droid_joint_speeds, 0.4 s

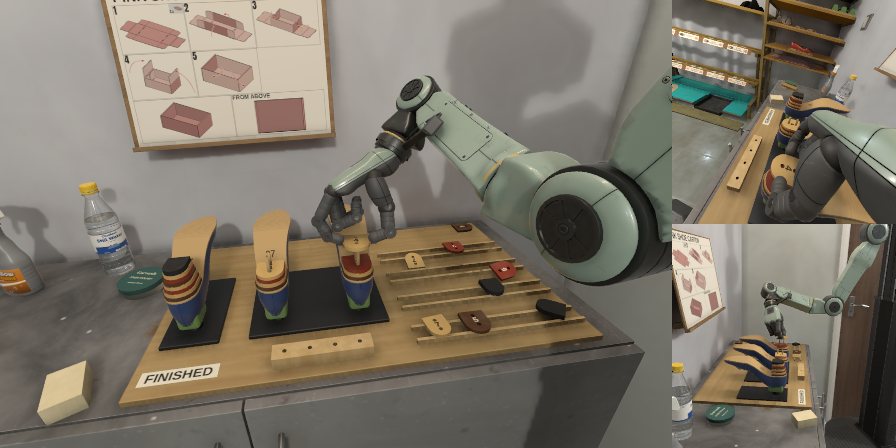R joints 13 21 87 45 -110 -52, 549 41 156, -33 18 -93, 48 88 0, 24, tips 22 26 130, 22 84 131, 8 54 75, -14 51 68. Torso joints 746. Base. Camera 144 282 423, 80 -41 -43, -47 -88 -5

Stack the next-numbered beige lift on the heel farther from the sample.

[-0.02, 0.01, -0.02, -0.03, -0.03, -0.11, 0.92, 0.000, 0.000, 0.000, 0.000, 0.000, 0.000, 0.000, 0.000, 0.000, 0.000, 0.000, 0.000, 0.000, 0.000, 0.000, 0.000]
